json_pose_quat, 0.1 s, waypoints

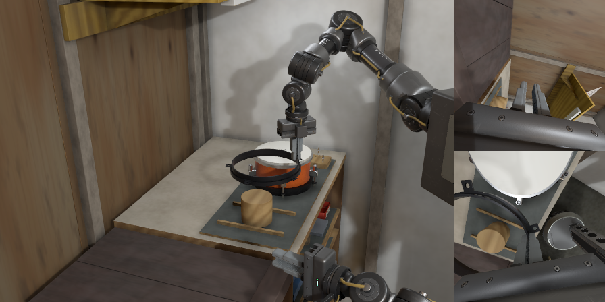R 333 -500 192, 0 1 -100, -100 9 1, 3. L 619 -35 189, 51 -86 -2, 1 -1 100, 14. Camera 1016 765 821, -31 -87 -39, -94 35 -3
{"right": {"position": [0.333, -0.500, 0.192], "rotation": [0.001, -0.674, 0.739, 0.005], "gripper": 0.003}, "left": {"position": [0.619, -0.035, 0.189], "rotation": [0.677, 0.688, 0.188, 0.183], "gripper": 0.014}}

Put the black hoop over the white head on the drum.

{"right": {"position": [0.316, -0.527, 0.196], "rotation": [0.002, -0.667, 0.745, 0.001], "gripper": 0.000}, "left": {"position": [0.618, -0.035, 0.189], "rotation": [0.675, 0.689, 0.189, 0.185]}}
